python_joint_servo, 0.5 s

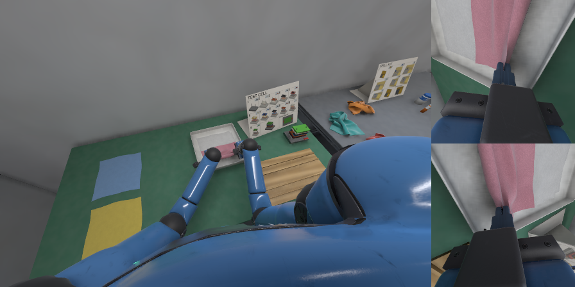R joints 13 0 105 5 -81 -102, 519 -292 844, 43 0 -90, 90 0 43, 2. L joints -43 19 80 -17 -81 -47, 519 -111 844, 42 0 -91, -91 0 -42, 2. Torso joints 697. Base. Head -17 54. Camera 100 -22 1613, 55 -17 -81, -30 -95 0
right.servo_j([0.219, -0.001, 1.837, 0.095, -1.406, -1.787])
right.gripper.move(0.002)
left.servo_j([-0.758, 0.338, 1.396, -0.299, -1.415, -0.815])
left.gripper.move(0.002)
torso.move(0.697)
base.move(0.000, 0.000, 0.000)
head.move(-0.302, 0.951)

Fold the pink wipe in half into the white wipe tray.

right.servo_j([0.230, -0.050, 1.846, 0.100, -1.367, -1.802])
right.gripper.move(0.000)
left.servo_j([-0.783, 0.300, 1.410, -0.309, -1.397, -0.783])
left.gripper.move(0.000)
head.move(-0.303, 0.951)
